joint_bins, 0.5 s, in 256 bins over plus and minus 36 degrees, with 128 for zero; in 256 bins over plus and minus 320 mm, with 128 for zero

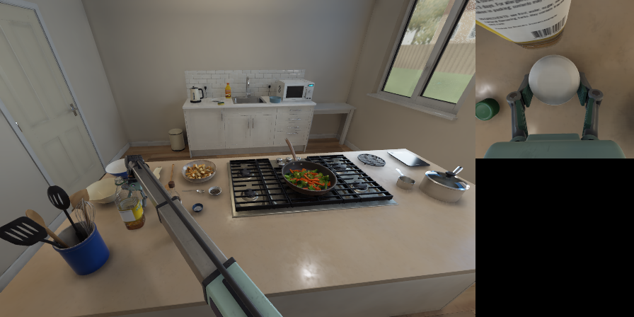R joints -36 92 294 295 17 -112 -140, 800 616 33, -44 1 -90, 2 100 0, 61. Torso joints 631. Camera 45 162 730, 86 -8 -51, -9 -100 0

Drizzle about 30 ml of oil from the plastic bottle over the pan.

128 128 128 128 128 128 128 198 128
